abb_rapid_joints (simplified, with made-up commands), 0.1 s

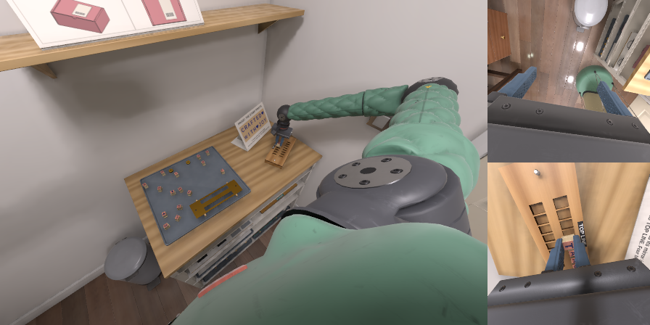R joints 46 85 -75 99 81 -62 -96, 577 -692 73, 0 0 -100, 92 38 0, 18. L joints -9 83 3 128 81 -89 37, 522 505 285, 0 0 -100, 0 -100 0, 110. Torso joints 826. Base. Head -38 49. Camera 119 -49 782, 51 -40 -76, -62 -78 0
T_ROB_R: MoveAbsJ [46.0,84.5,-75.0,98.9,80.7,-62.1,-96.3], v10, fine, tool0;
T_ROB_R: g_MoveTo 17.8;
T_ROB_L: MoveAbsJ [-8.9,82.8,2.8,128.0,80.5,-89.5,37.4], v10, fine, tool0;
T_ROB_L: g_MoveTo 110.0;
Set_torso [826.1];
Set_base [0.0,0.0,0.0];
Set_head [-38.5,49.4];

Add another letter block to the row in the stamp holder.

T_ROB_R: MoveAbsJ [46.0,84.5,-75.0,99.1,80.6,-62.1,-96.0], v10, fine, tool0;
T_ROB_R: g_MoveTo 8.8;
Set_head [-38.4,49.4];
